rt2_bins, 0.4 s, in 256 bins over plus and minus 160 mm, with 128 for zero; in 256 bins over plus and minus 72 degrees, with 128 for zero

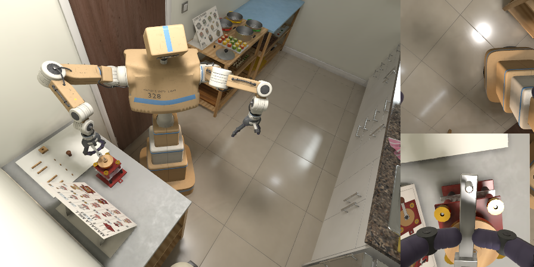R 321 -398 215, 0 0 -100, -57 82 0, 9, tips 0 -13 130, 0 12 131. L 385 413 354, 0 0 -100, 0 -100 0, 126, tips 0 75 146, 0 -74 147. Base. Camera 1051 -68 1305, -58 19 -79, 18 98 10

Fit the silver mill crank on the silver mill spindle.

0 133 138 125 128 128 138 255 128 128 128 128 128 128 128 128 128 128 128 128 0 128 128 128 128 128 128 128 128 128
